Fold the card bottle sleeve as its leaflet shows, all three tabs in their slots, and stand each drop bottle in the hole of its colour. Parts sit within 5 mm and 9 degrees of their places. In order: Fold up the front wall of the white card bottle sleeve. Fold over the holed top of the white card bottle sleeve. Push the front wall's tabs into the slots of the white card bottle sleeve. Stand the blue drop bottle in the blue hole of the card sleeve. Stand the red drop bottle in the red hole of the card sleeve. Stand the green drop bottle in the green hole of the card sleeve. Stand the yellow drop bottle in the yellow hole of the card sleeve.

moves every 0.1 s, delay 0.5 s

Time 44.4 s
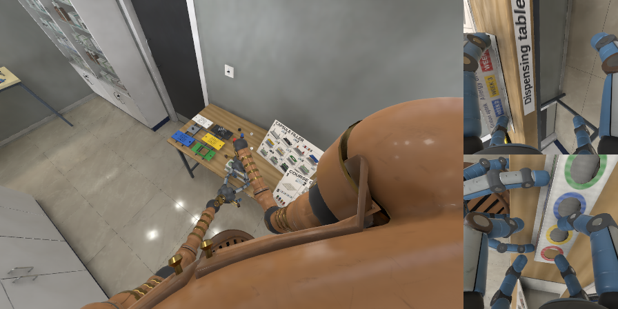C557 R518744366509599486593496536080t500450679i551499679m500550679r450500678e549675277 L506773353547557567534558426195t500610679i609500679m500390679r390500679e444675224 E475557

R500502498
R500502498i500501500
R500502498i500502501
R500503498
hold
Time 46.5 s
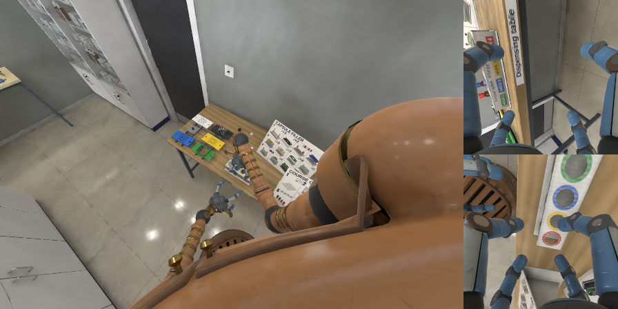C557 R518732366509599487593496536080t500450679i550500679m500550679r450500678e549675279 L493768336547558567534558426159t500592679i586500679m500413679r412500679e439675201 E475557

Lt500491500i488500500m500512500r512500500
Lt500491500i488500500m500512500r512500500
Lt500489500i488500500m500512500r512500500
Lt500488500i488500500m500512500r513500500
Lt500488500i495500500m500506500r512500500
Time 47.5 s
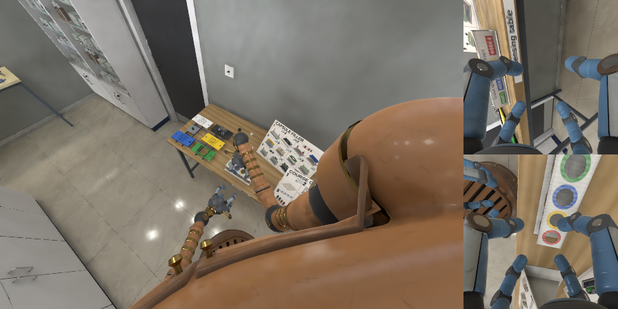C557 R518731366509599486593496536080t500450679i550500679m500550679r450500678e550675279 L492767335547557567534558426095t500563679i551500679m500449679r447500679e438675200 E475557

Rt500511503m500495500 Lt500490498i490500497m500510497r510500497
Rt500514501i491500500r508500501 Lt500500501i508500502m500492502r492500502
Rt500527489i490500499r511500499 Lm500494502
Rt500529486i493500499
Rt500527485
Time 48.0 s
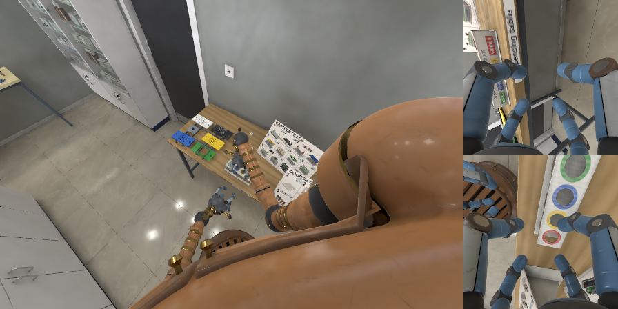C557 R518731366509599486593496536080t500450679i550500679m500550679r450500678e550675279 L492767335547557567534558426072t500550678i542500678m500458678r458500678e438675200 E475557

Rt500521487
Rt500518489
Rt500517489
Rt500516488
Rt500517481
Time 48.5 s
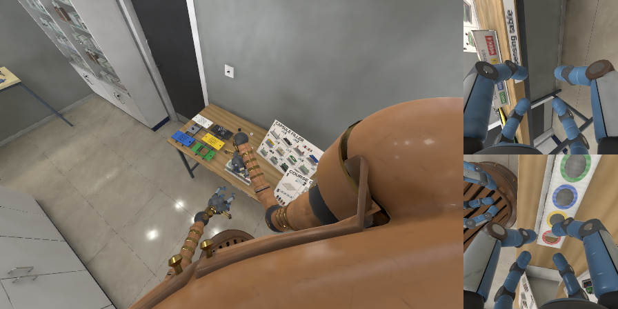C557 R518731366509599486593496536043t500482672i537500679m500545679r463500679e550675279 L492767335547557567534558426068t500544678i544500678m500456679r457500678e438675200 E475557

Rt500517478
Rt500516479
R500499501501499499500t500510484e505500503
R499499507503497498500t500505489e509499508
R499499514505494496500t500502493e511498512
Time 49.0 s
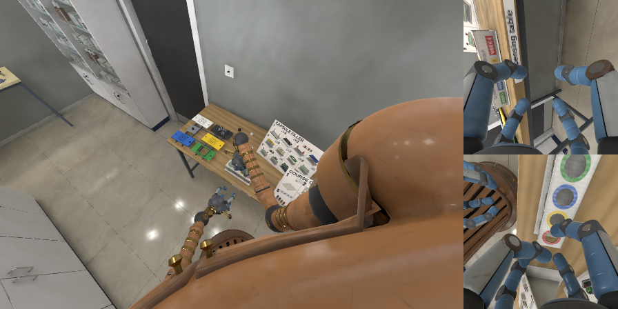C557 R518731366509599486593496536013t500513654i535500679m500545679r465500679e550675279 L492767335547557567534558426069t500544679i545500678m500455679r456500679e438675200 E475557

R498500521508492495500t500501496e512497516
R498500526509490494500t500500498e512497517
R498499528510489493500e511496518
R497499529511488493500t500500501e510496517
R497499529511488493500t500500501e509496515
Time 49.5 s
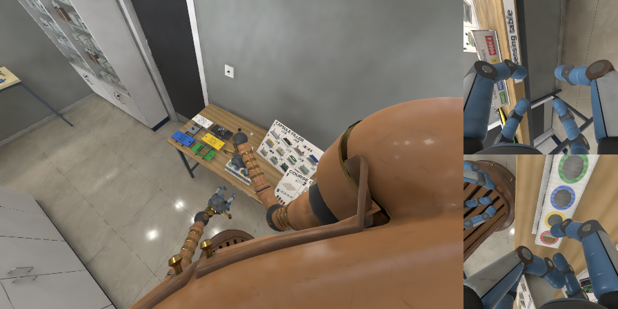C557 R518731367511599489592494538000t500534625i535500679m500545679r465500679e551674281 L492767335547557567534558426069t500544679i545500678m500455679r456500679e438675200 E475557

R497499529511489493500e508496514
R498499530512489493500e507496514
R498500530512488493500e507496513
R498500530511488493500e507495512
R498500529511488493500e506495512
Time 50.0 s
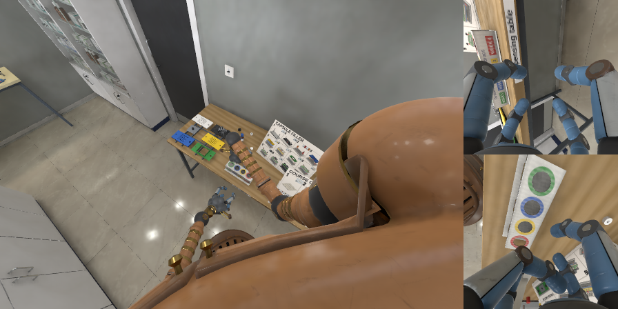C557 R517731383524597508582476552000t500534621i535500679m500545679r465500679e558672290 L492767335547557567534558426069t500544679i545500678m500455679r456500679e438675200 E475557

R497500529512488493500e506495511
R498499530512488493500e507495511
R498500529511488493500e507495512
R499500529511488493500e507495512
R499500530511488493500e506494512
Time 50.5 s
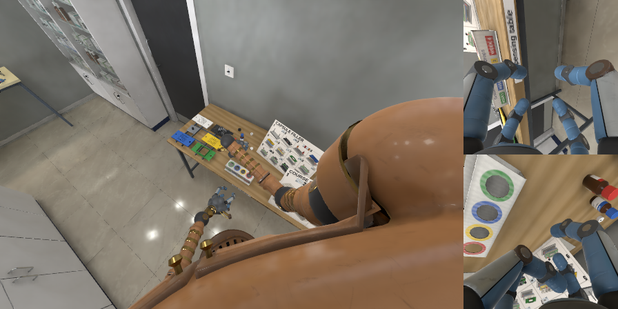C557 R516731401532589533564454561000t500534622i535500679m500545679r465500679e562670299 L492767335547557567534558426069t500544679i545500678m500455679r456500679e438674200 E475557

R498500528511488493500e506494513
R498499527511489493500
R499500523509490494500
R499499517507492496500
R499499511505494498500
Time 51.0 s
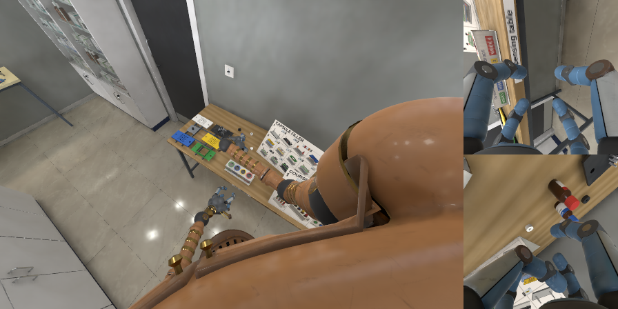C557 R515731419534575557542433562000t500534622i535500679m500545679r465500679e565666306 L492767335547557567534558426069t500544679i545500678m500455679r456500679e438675200 E475557

R500499505
hold
hold
hold
hold
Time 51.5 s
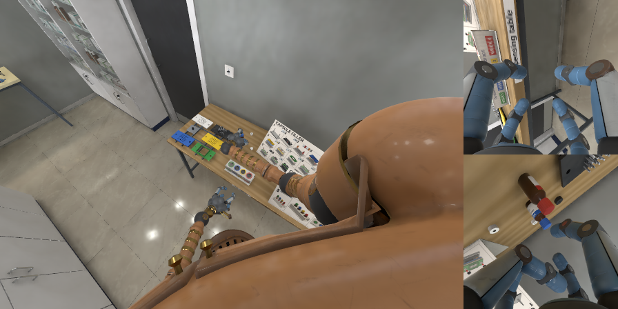C557 R514731433530559575522420555000t500534622i535500679m500545679r465500679e567663313 L492767334547557567534558426069t500544679i545500678m500455679r456500679e438674199 E475557

hold
R499498499
hold
R500498499
hold
hold
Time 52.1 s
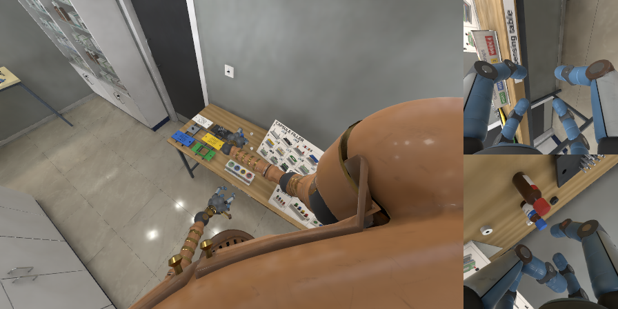C557 R514731435528558577520418554000t500534622i535500679m500545679r465500679e568663313 L492767334547557567534558426069t500544679i545500678m500455679r456500679e438674199 E475557

R503505507
R507510515
R509513519
R508514520
R508512518e494489520
R507510515
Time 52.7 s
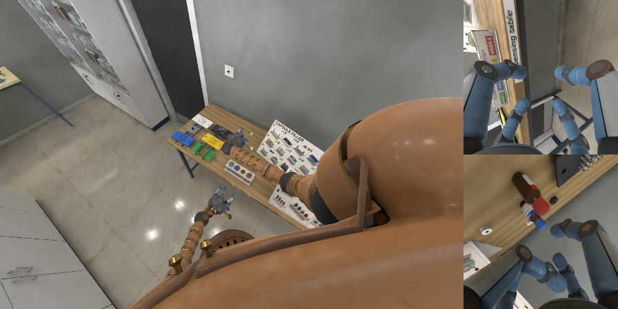C557 R514731435528558577520418554000t500534622i535500679m500545679r465500679e568663313 L492767334547557567534558426069t500544679i545500678m500455679r456500679e438674199 E475557

R506509513
R504508511
R503504506
R501500501
hold
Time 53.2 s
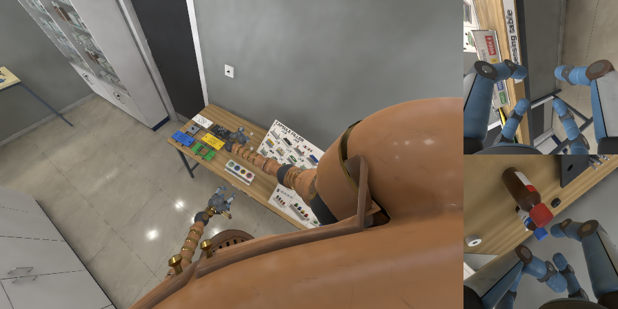C557 R518739446529557577520418554000t500534622i535500679m500545679r465500679e565659322 L492767334547557567534558426069t500544679i545500678m500455679r456500679e438674199 E475557

hold
Ri493500501r507500501
hold
Ri493500501r507500501
Ri493500500r507500500
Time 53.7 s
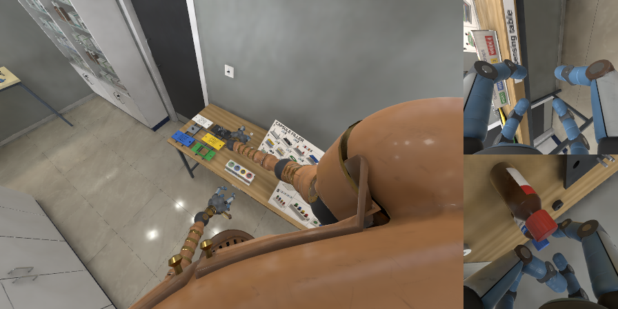C557 R520743451528558577520418554000t500534622i535500679m500545679r465500679e562656326 L492768334547557567534558426069t500544679i545500678m500455679r456500679e438674199 E475557

Ri492500499r508500499
Ri491500498r509500498
Ri490500497r510500497
Ri489500497r511500497
Ri490499497r510500497
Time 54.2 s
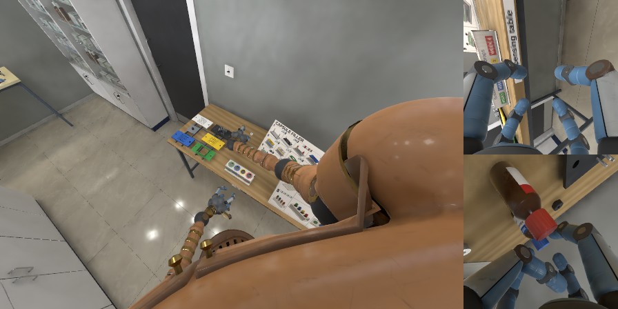C557 R520743451528558577520418554000t500534622i529500680m500545679r471500680e562656326 L492768334547557567534558426069t500544679i545500678m500455679r456500679e438674199 E475557

Ri489499497r511499496
Ri488499495r513499495
hold
R500498499i487499494r512499494
R500489499
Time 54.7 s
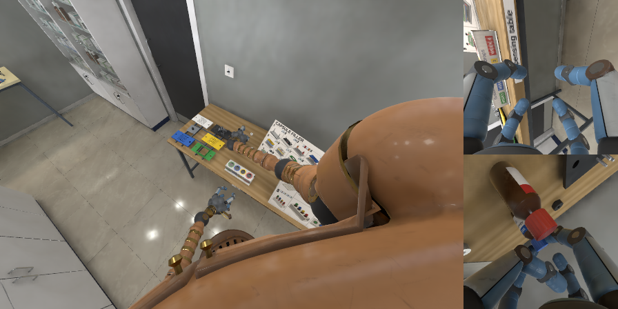C557 R520743451528558577520418554000t500534622i520500679m500545679r480500679e562656326 L492768334547557567534558426069t500544679i545500678m500455679r456500679e438674199 E475557

R500477498
R500470498
R499469495e512500498
R497474482501499499500e515505487
R495482467501497499500e516513472
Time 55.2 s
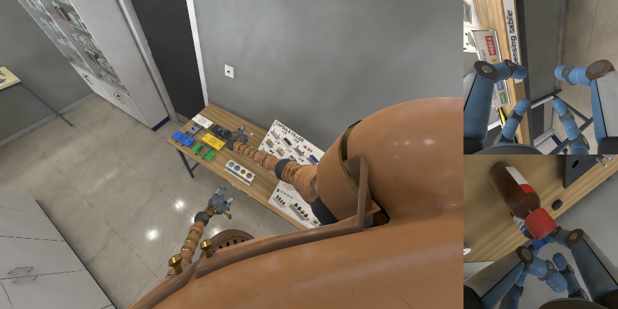C557 R520743451528558577520418554000t500534622i520500681m500545679r481500681e562656326 L492768334547557567534558426069t500544679i545500678m500455679r456500679e438675199 E475557

R493488457501496499500e516516464
R492491453501495500500e521509471
R493493451500495500500e523504475
R494494452500496499500e521504474
R493495451500496499500e519503476
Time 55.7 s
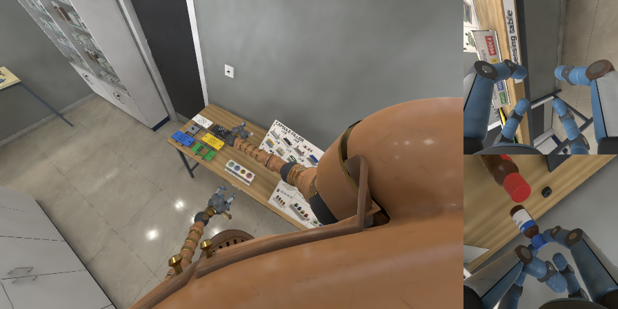C557 R520729448527558577520418554000t500534622i519499681m500545679r481499680e570658321 L492767334547557567534558426069t500544679i545500678m500455679r456500679e438674199 E475557

R492494450500495499500e521500480
R492493449500495499500e522497484
R492494449500496500500e522494489
R492494450499496500500e525487504
R492494450499495499500e523486510
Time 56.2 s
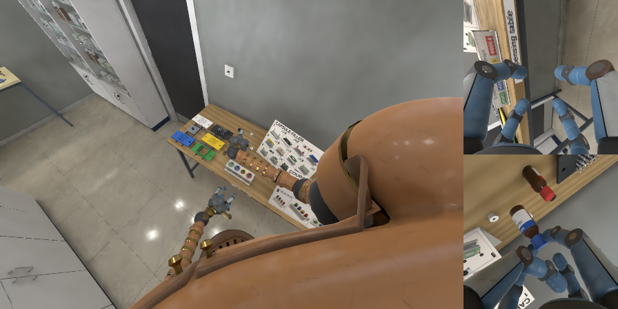C557 R516724423520557580515418555000t500534622i519499681m500545679r481499680e582663304 L492767335547557567534558426069t500544679i545500678m500455679r456500679e438675200 E475557

R493496454500496499500e517489507
R494499460500497500500e512489513
R495507474e505492514
R497516488499499499500e497499506
R499520496
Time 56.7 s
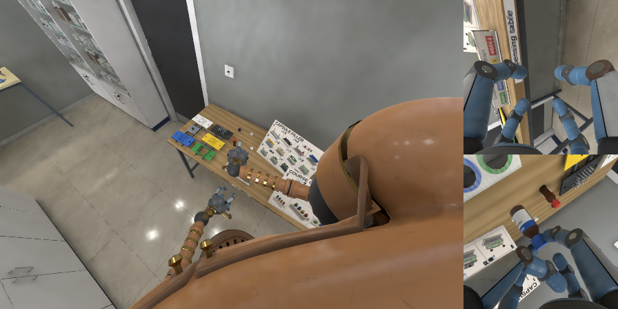C557 R512720396512557581509418556000t500534622i519499681m500545679r481499680e597660298 L492767335547557567534558426069t500544679i545500678m500455679r456500679e438675200 E475557

R500519498500500500500
R500511499
R500503498
hold
hold
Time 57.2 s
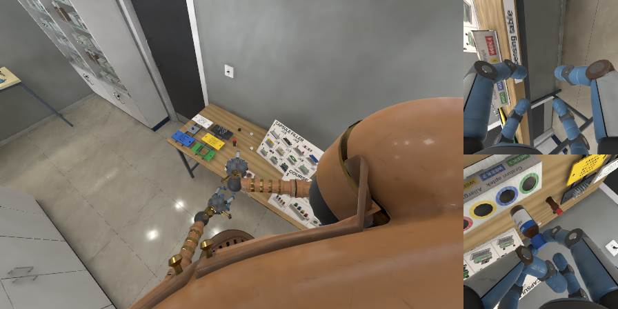C557 R509723379508557582505418557000t500534622i519499681m500545679r481499680e602655302 L492767335547557567534558426069t500544679i545500678m500455679r456500679e438675200 E475557

R498500500
R497501501
R498504501
R499507499
R499510498
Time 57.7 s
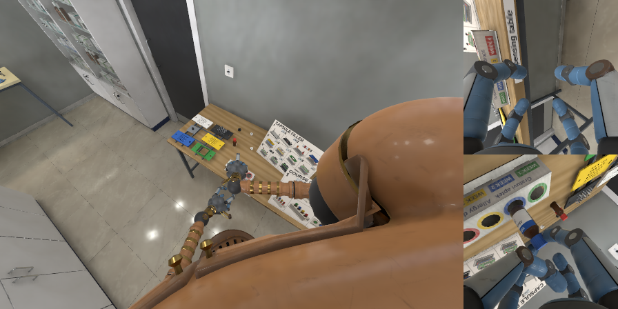C557 R509728378508557582506418557000t500534622i519499681m500545679r481499680e601656302 L492767335547557567534558426069t500544679i545500678m500455679r456500679e438675200 E475557

R499512498
R500513499
R500513499
R499513498
R499511498
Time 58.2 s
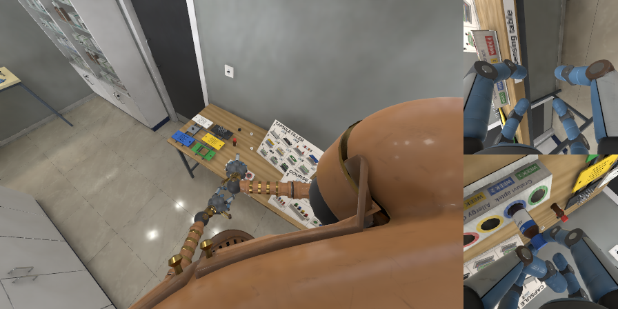C557 R509731379508557582506418557000t500534622i519499681m500545679r481499680e600657302 L492767335547557567534558426069t500544679i545500678m500455679r456500679e438675200 E475557

R500507499
R500504499
hold
hold
R500499499
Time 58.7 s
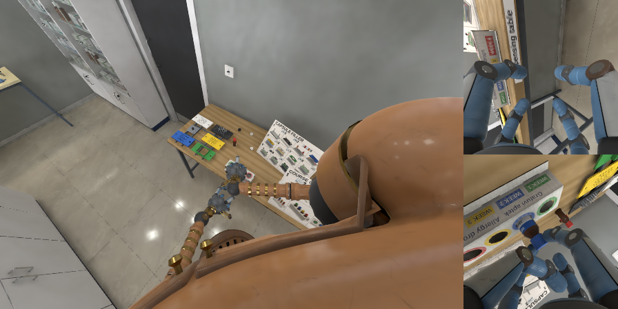C557 R509738379508557582505418557000t500534622i519499681m500545679r481499680e597658301 L492767335547557567534558426069t500544679i545500678m500455679r456500679e438675200 E475557

hold
Ri507500500r493500500
hold
Rt500500499i507500500r493500500
Ri507500500r493500500
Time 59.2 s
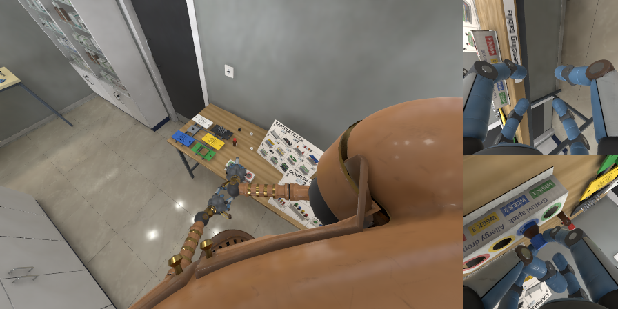C557 R509741379508557582506418557000t500534622i519499681m500545679r481499680e596659301 L492767335547557567534558426069t500544679i545500678m500455679r456500679e438675200 E475557

Rt500501500i507501500r493501500
Rt500500501i507501499r493501499
Ri506501499r494501499
hold
Rr497500500
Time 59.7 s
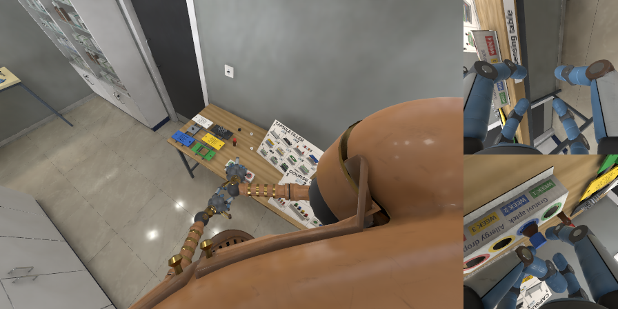C557 R509741379508557582506418557000t500534621i526499681m500545679r475499680e596659301 L492767335547557567534558426069t500544679i545500678m500455679r456500679e438675200 E475557

hold
Rr499500500
hold
Ri500500499
R499497499
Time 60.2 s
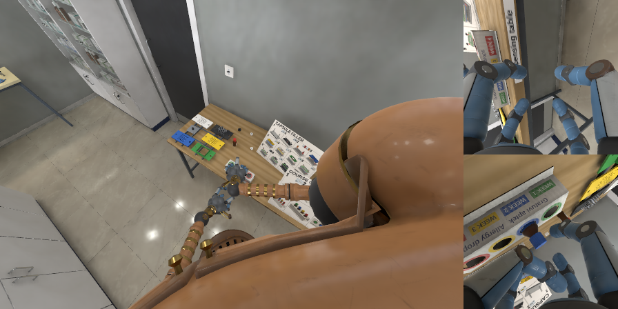C557 R509741379508557582506418557000t500534622i534500679m500545679r466500679e596659301 L492767335547557567534558426069t500544679i545500678m500455679r456500679e438675200 E475557

R499488499
R500479501
R500479512500499500500
R498484526500498500500
R497490538500497500500
R497496546500496500500
R497498549501495500500
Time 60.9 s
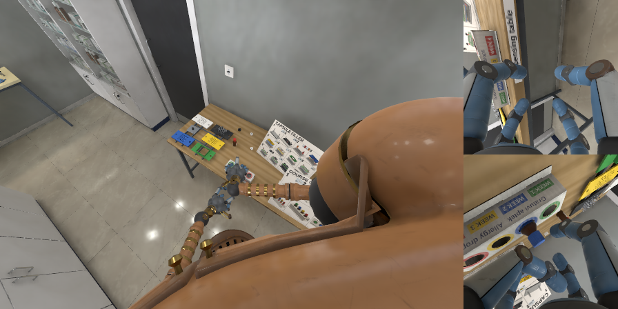C557 R508739379507557582505418557000t500534622i534500679m500545679r465500679e597658301 L492767335547557567534558426069t500544679i545500678m500455679r456500679e438675200 E475557

R496497548501495500500
R497497544500495500500
R497497539500495501500
R498497531e496492519
R499498521501498500500
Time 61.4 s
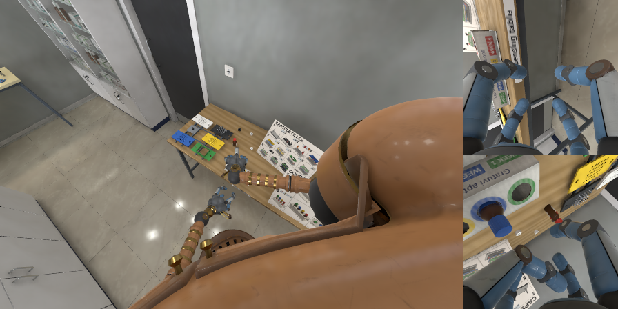C557 R508732396504558582503418558000t500534622i534500679m500545679r465500679e597656307 L492767335547557567534558426069t500544679i545500678m500455679r456500679e438675200 E475557

R499499510500498500500
hold
R500498499
hold
R500500501
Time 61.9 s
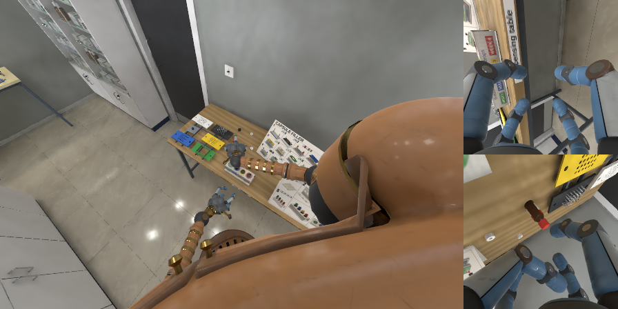C557 R506731419498557582499418557000t500534622i534500679m500545679r465500679e593652318 L492767334547557567534558426069t500544679i545500678m500455679r456500679e438675199 E475557

R500505508
R500510515
R500513519
R500513520
R499512518
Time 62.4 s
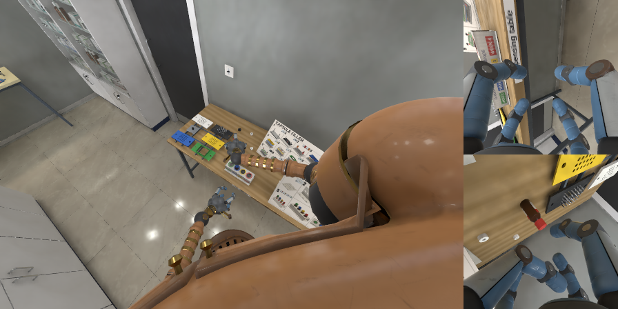C557 R505731422497558582498418558000t500534622i534500679m500545679r465500679e593651320 L492767334547557567534558426069t500544679i545500678m500455679r456500679e438674199 E475557

R499511516e485498511
R499510514e486497511
R499508512e487498509
R499505506e492500505
Re497500502
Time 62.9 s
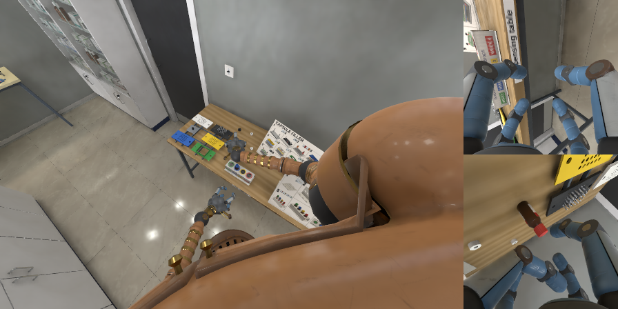C557 R506737431497558582498418558000t500534622i534500679m500545679r465500679e587652323 L492767334547557567534558426069t500544679i545500678m500455679r456500679e438674199 E475557

hold
hold
Ri493500501r507500501
hold
Ri493500501r507500501
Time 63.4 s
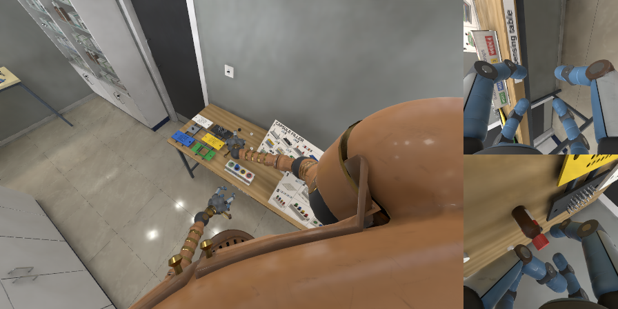C557 R505743439497558582498418557000t500534622i534500679m500545679r465500679e581651327 L492768334547557567534558426069t500544679i545500678m500455679r456500679e438674199 E475557

Ri493500500r507500500
Ri492500500r508500499
Ri491500499r510500498
Ri490500497r511500497
Ri488500496r511500496
